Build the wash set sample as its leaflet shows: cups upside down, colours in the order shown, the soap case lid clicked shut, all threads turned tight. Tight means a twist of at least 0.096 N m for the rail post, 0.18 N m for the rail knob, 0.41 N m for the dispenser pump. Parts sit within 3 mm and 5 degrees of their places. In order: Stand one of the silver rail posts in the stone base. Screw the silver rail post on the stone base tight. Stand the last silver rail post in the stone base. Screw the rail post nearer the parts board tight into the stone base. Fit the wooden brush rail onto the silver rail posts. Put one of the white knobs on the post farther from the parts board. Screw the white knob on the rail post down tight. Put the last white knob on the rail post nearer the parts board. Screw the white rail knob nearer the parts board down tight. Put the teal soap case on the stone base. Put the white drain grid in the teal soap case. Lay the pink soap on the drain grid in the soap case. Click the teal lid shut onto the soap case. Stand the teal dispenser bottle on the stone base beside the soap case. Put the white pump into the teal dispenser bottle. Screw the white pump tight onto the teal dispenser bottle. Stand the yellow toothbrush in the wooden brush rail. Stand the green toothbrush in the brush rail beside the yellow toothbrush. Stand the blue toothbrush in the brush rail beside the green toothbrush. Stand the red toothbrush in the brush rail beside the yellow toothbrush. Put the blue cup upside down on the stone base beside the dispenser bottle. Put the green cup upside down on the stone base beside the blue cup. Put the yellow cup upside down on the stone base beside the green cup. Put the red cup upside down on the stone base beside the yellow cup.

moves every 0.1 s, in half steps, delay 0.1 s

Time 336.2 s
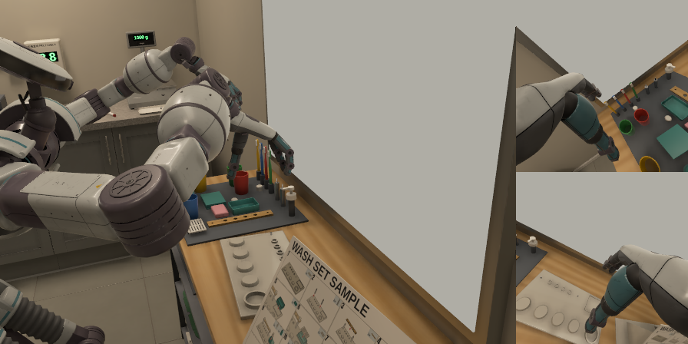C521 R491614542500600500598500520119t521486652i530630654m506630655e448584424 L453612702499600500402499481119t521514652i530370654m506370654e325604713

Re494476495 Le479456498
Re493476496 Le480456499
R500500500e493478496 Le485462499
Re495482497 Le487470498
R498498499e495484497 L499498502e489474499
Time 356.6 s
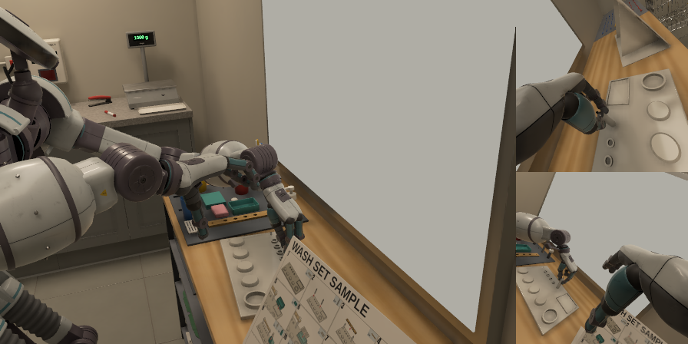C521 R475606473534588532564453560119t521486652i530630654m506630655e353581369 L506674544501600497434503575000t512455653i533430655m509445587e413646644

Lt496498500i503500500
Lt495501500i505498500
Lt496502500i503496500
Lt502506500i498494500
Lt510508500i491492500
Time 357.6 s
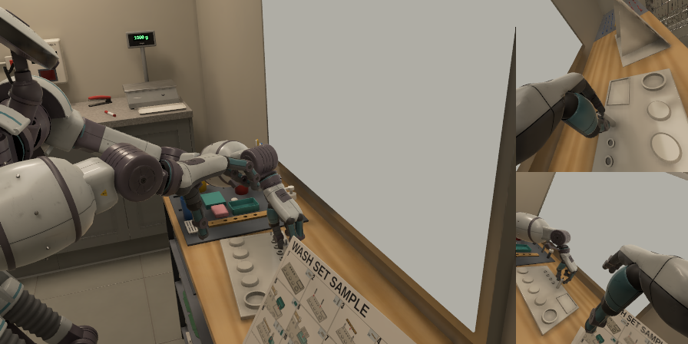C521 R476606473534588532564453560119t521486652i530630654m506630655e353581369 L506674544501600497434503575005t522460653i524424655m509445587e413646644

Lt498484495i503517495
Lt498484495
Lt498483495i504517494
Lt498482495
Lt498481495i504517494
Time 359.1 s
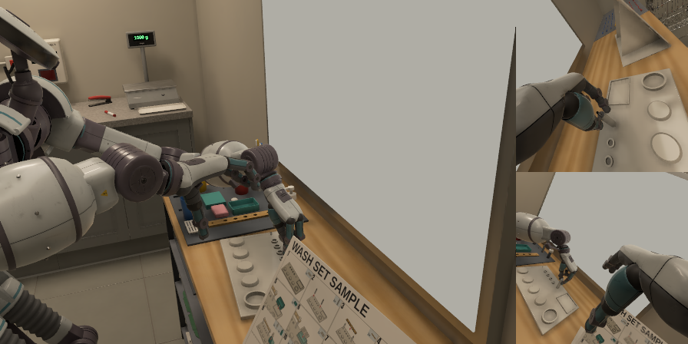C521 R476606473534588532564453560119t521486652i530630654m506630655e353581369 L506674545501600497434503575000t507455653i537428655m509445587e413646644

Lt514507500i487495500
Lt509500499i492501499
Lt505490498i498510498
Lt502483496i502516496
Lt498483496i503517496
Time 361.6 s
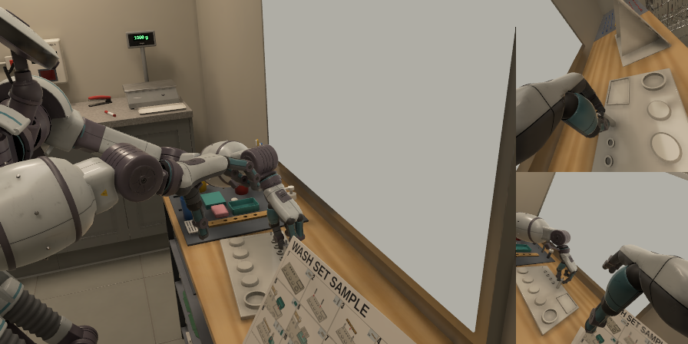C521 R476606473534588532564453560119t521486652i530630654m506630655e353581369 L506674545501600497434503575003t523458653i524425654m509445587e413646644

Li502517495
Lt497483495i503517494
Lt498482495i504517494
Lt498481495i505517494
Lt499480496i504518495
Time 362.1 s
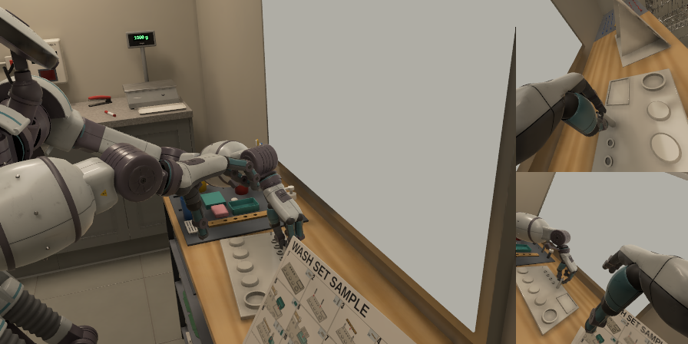C521 R476606473534588532564453560119t521486652i530630654m506630655e353581369 L506674544501600497434503575002t518458653i527426655m509445587e413646644

Lt501480496
Li501518494
Lt505481496i499517494
Lt496498500i503501500
Lt495501500i504498500
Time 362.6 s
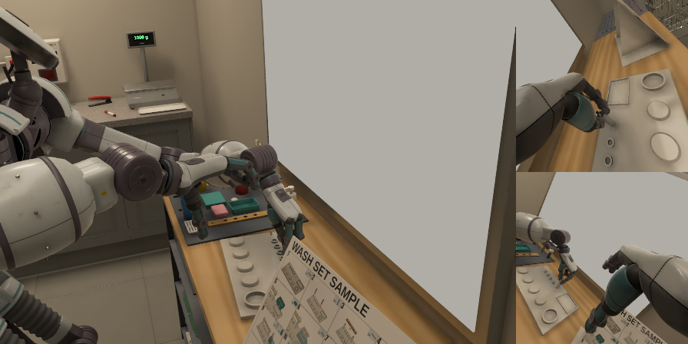C521 R475606473534588532564453560119t521486652i530630654m506630655e353581369 L506674545501600497434503575000t510453653i535432655m509445587e413646645

Lt496502500i504497500
Lt501505500i499495500
Lt508508500i492492500
Lt514508500i487492500
Lt513506500i488495500
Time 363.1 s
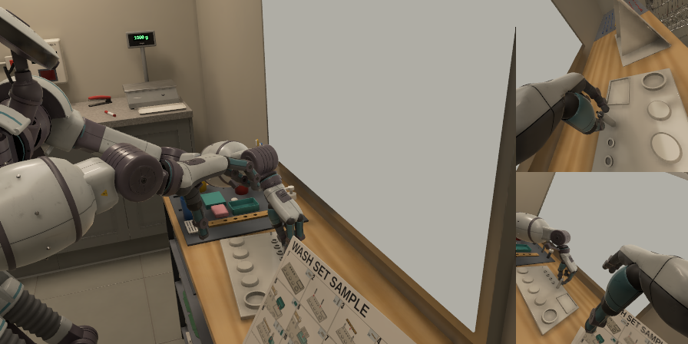C521 R476606473534588532564453560119t521486652i530630654m506630655e353581369 L506675545501600497434503575004t512459654i533424655m509445587e413646644

Lt509498499i494503499
Lt504489497i499512497
Lt502482496i502517496
Lt498483496i503517496
hold
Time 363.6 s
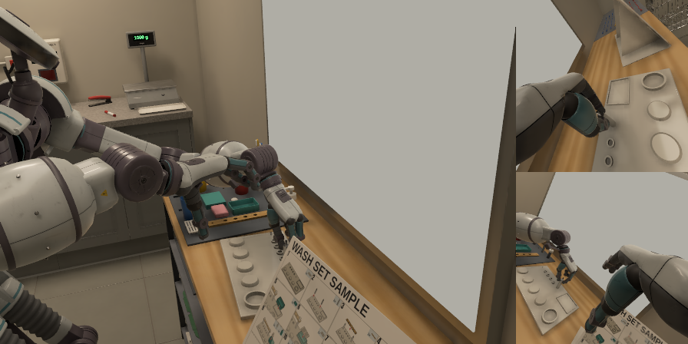C521 R476606473534588532564453560119t521486652i530630654m506630655e353581369 L506674544501600497434503575003t523458653i524426655m509445587e413646644

Lt498483495i503517494
Lt498483495i503517494
Lt499482495i504517494
Lt499480495i504517494
Lt500480496i503518495
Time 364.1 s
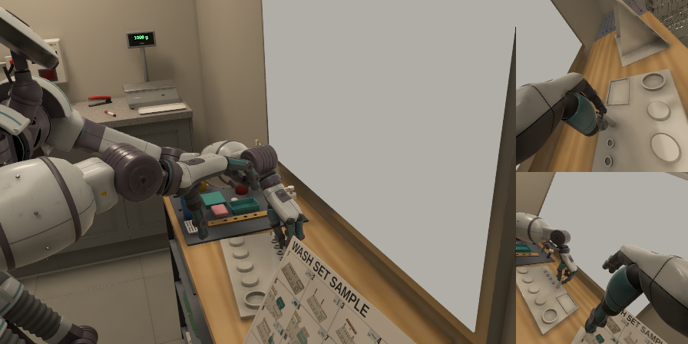C521 R476606473534588532564453560119t521486652i530630654m506630655e353581369 L506674544501600497434503575001t517457653i529427655m509445587e413646644

Lt502480496
Li500518494
Lt497497500i503502500
Lt495499500i503499500
Lt495501500i504497500
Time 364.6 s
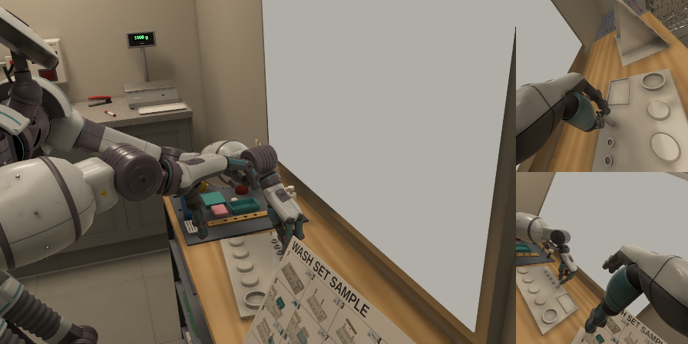C521 R475606473534588532564453560119t521486652i530630654m506630655e353581369 L506674545501600497434503575000t509453654i536432655m509445587e413646645

Lt499503499i501496499
Lt505507500i495493500
Lt512509500i488492500
Lt514507500i486494500
Lt511501499i491499499
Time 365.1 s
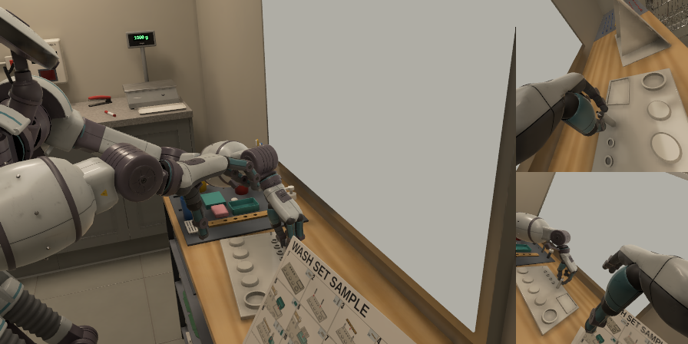C521 R476606473534588532564453560119t521486652i530630654m506630655e353581369 L506674545501600497434503575006t515460653i530423655m509445587e413646644

Lt506492498i498508498
Lt503485497i502515497
Lt502483496i503517496
Lt498484496i503517496
Lt497484495i502517495
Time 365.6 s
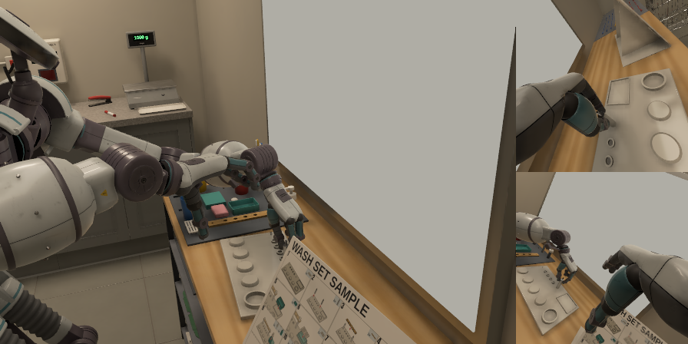C521 R476606473534588532564453560119t521486652i530630654m506630655e353581369 L506674545502600497434503575003t523458653i525426655m509445587e413646644

Lt497483495i503517494
Lt498482495
Lt499481495i505517494
Lt500480496i504517495
Lt502480496i503518495
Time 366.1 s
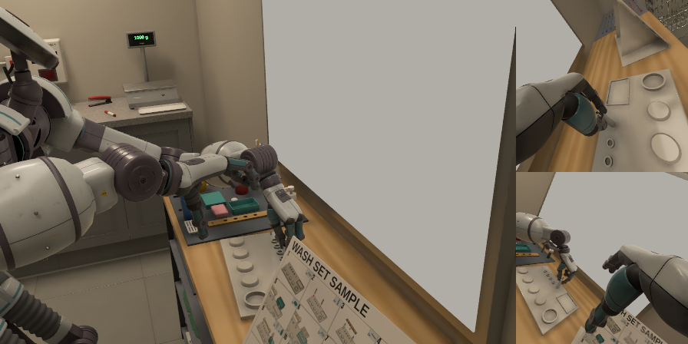C521 R476606473534588532564453560119t521486652i530630654m506630655e353581369 L506674544501600497434503575000t515457653i530427655m509445587e413646644

Lt503480497
Li498517494
Lt496499500i502500500
Lt495501500i504498500
Lt497503500i503496500
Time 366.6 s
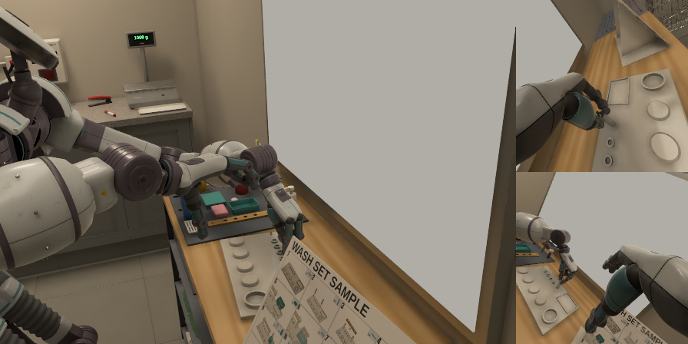C521 R475606473534588532564453560119t521486652i530630654m506630655e353581369 L506674545501600497434503575000t508453654i536431655m509445587e413646645

Lt502506500i498494500
Lt509508500i491492500
Lt514508500i486493500
Lt513504499i489497500
Lt508496498i495504499
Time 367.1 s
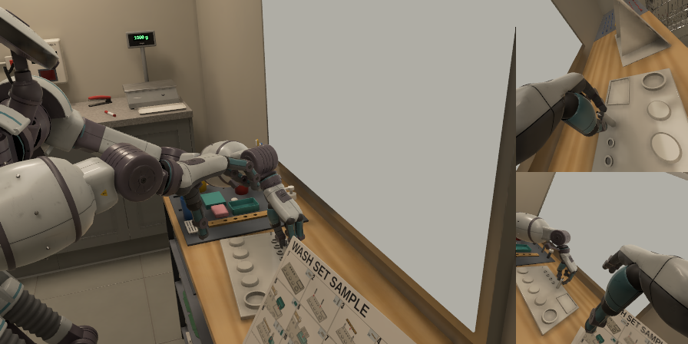C521 R476606473534588532564453560119t521486652i530630654m506630655e353581369 L506674545501600497434503575008t518461654i527422655m509445587e413646644

Lt504487497i501513497
Lt502483496i503518496
Lt498484496i503517495
hold
Lt498483495i503517494
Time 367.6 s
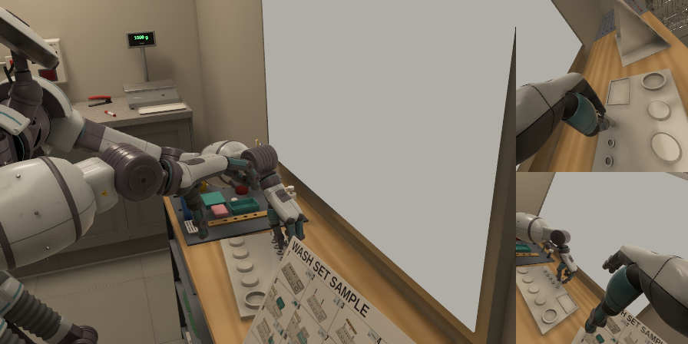C521 R476606473534588532564453560119t521486652i530630654m506630655e353581369 L506674544501600497434503575002t522458653i525426655m509445587e413646644

Lt498482495i503517494
Lt499481495i503517494
Lt500481496i503518494
Lt501480496i503518494
hold
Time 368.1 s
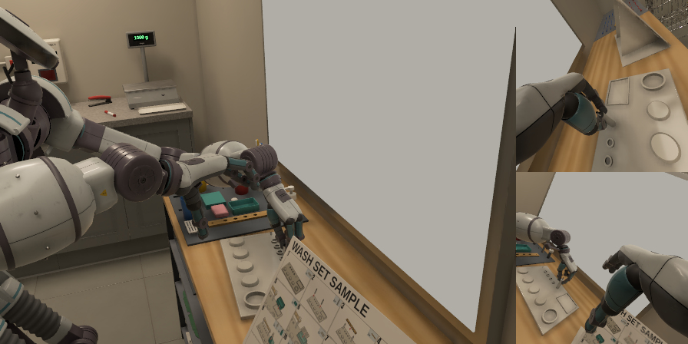C521 R475606473534588532564453560119t521486652i530630654m506630655e353581369 L506674544501600497434503575000t515456653i530427655m509445587e413646644

Lt504481496i500518494
Lt496497500i503503500
Lt495500500i505500500
Lt495501500i504498500
Lt500504500i500495500
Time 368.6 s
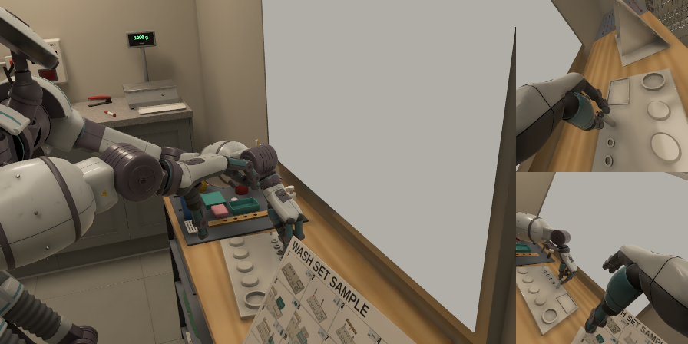C521 R476606473534588532564453560119t521486652i530630654m506630655e353581369 L506674545501600497434503575000t507453654i537431655m509445587e413646644

Lt507507500i494493500
Lt513508500i488492500
Lt514507500i487494500
Lt510500499i492501499
Lt505491498i498510498
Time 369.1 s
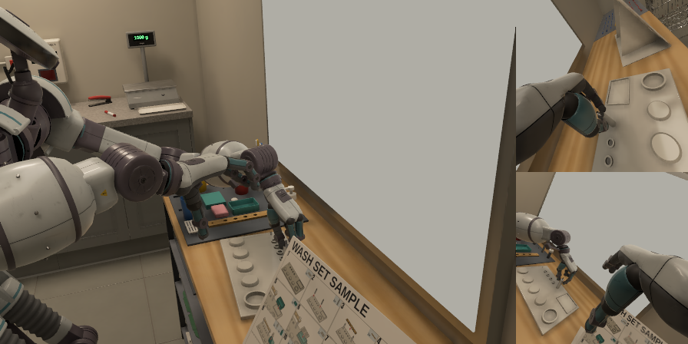C521 R476606473534588532564453560119t521486652i530630654m506630655e353581369 L506674545501600497434503575009t521462654i525421655m509445587e413646644

Lt502483496i502517496
Lt498483496i503517496
Li503517495
Lt498484495
Lt498483495i503517494
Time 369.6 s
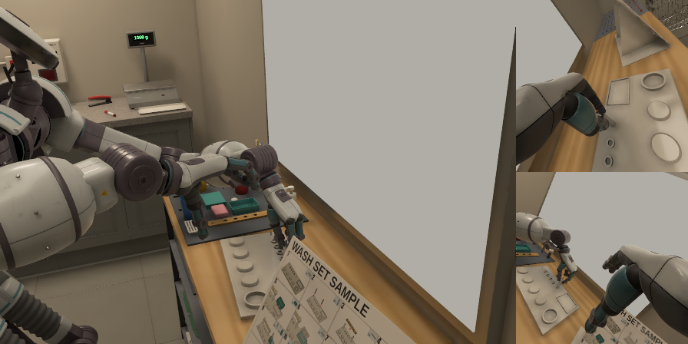C521 R476606473534588532564453560119t521486652i530630654m506630655e353581369 L506674544501600497434503575002t521458653i525426655m509445587e413646644

Lt499482495i504517494
Lt499481495
Lt500480496i503518495
Lt501480496i502518495
Lt503480496
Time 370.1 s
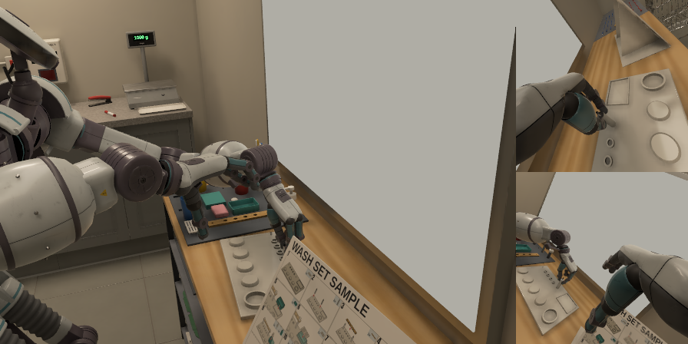C521 R475606473534588532564453560119t521486652i530630654m506630655e353581369 L506674544501600497434503575000t514456654i531428655m509445587e413646644

Lt496496499i503503499
Lt495498499i504500499
Lt495500499i505499499
Lt498502500i502497500
Lt504506500i497494500
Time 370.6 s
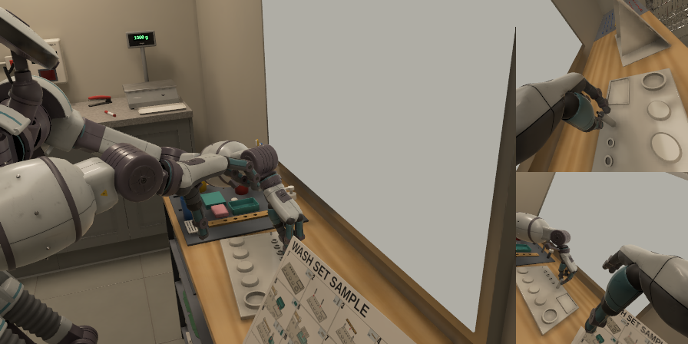C521 R476606473534588532564453560119t521486652i530630654m506630655e353581369 L506675545501600497434503575000t507453653i538430654m509445587e413646644

Lt511509500i490492500
Lt514508500i486493500
Lt512503500i490498500
Lt507494499i496506499
Lt503486497i501515497
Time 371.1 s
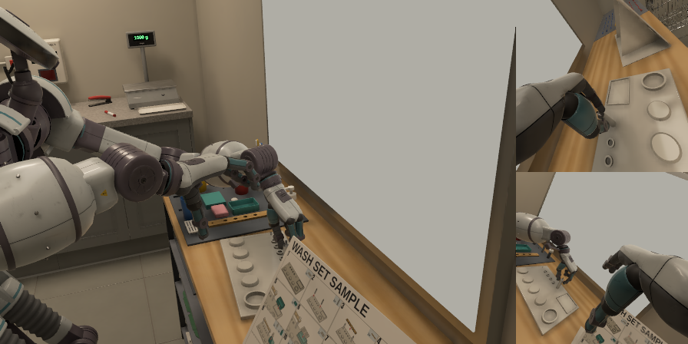C521 R476606473534588532564453560119t521486652i530630654m506630655e353581369 L506674545501600497434503575008t522462653i524422655m509445587e413646644

Lt501482496i502518496
Lt498484496
Li503517495
Lt498483495i504517494
Lt498482495
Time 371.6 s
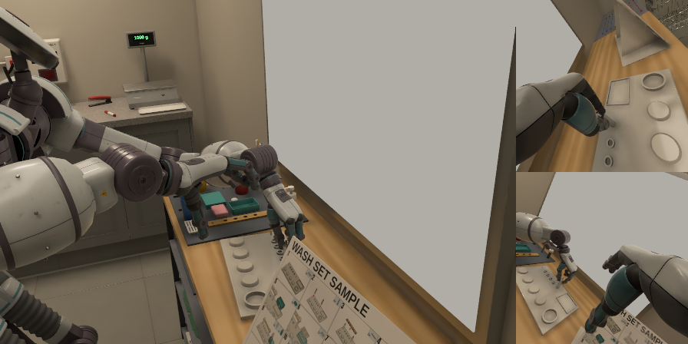C521 R476606473534588532564453560119t521486652i530630654m506630655e353581369 L506674544502600497434503575003t521458653i524426655m509445587e413646644

Lt498481495i504517494
Lt499480495i504517494
Lt500480496i503518495
Lt502480496
Li499517494
